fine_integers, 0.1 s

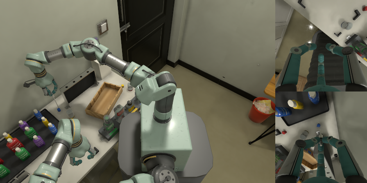R 622 -336 1063, 0 0 -100, 2 -100 0, 7, tips 0 -11 147, 10 6 146, -11 6 146. L 361 59 1089, 0 0 -100, 46 -89 0, 31, tips 0 23 146, 20 -12 146, -20 -12 146. Base. Camera 108 416 1958, 1 -64 -77, -100 0 -2
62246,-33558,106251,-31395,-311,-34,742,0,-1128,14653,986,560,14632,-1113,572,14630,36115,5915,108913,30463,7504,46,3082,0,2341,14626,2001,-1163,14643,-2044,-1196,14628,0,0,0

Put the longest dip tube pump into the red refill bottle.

61933,-31854,106284,-31397,-321,-35,0,-200,64,14059,-400,-275,13816,599,-600,13437,36120,5917,108909,30464,7504,48,3046,0,2283,14621,1978,-1164,14644,-1979,-1179,14630,-3,7,1
